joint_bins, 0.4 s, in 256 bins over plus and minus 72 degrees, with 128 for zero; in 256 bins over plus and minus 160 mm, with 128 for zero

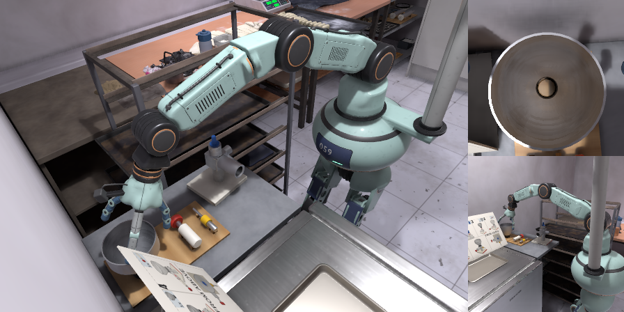R joints 2 56 48 1 45 119, 782 -22 153, 43 -1 -90, -47 -85 -22, 142, tips 0 -82 147, 71 41 146, -71 41 147. Torso joints 311. Base. Camera 850 489 743, -44 -62 -65, -78 62 -6

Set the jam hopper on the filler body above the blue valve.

128 135 120 127 129 129 255 128 128 128 128 128 128 128 128 128 128 128 128 128
